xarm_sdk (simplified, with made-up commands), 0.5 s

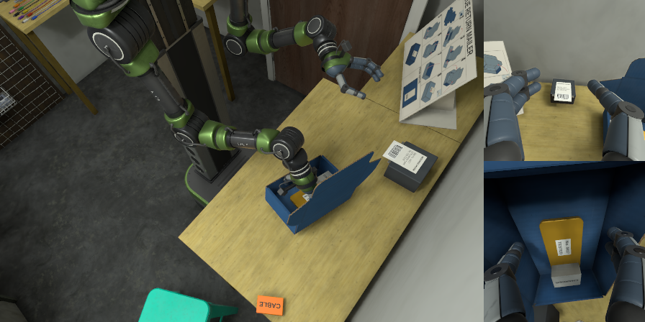R 547 -126 897, 0 0 -100, -97 26 1, 123, tips 0 -71 146, 12 70 147, -12 70 146. L 551 195 1117, 97 0 -24, 0 -100 0, 70, tips 0 44 146, 12 -43 147, -12 -43 147. Base. Camera 798 -505 1913, -42 30 -86, 75 64 -14
right.set_servo_cartesian([547.4, -126.2, 896.7, 179.7, 0.1, -105.0])
right.set_gripper_position(831)
right.move_thumb(0.0, -70.7, 145.7)
right.move_index(11.5, 69.6, 146.7)
right.move_middle(-11.5, 69.8, 146.5)
left.set_servo_cartesian([550.9, 194.8, 1117.5, 179.4, -76.1, 0.7])
left.set_gripper_position(472)
left.move_thumb(0.0, 44.1, 145.5)
left.move_index(11.5, -43.1, 146.8)
left.move_middle(-11.5, -42.9, 146.6)
base.move(0.0, 0.0, 0.0)

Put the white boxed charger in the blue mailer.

right.set_servo_cartesian([547.4, -55.2, 891.1, 180.0, 0.1, -89.2])
right.set_gripper_position(846)
right.move_thumb(0.0, -88.2, 137.4)
right.move_index(11.5, 86.5, 139.5)
right.move_middle(-11.5, 83.3, 141.3)
left.set_servo_cartesian([550.8, 194.8, 1117.5, 179.4, -76.1, 0.7])
left.set_gripper_position(476)
left.move_thumb(0.0, 44.3, 145.5)
left.move_index(11.5, -43.0, 146.7)
left.move_middle(-11.5, -43.0, 146.5)
base.move(-0.2, 0.0, 0.0)
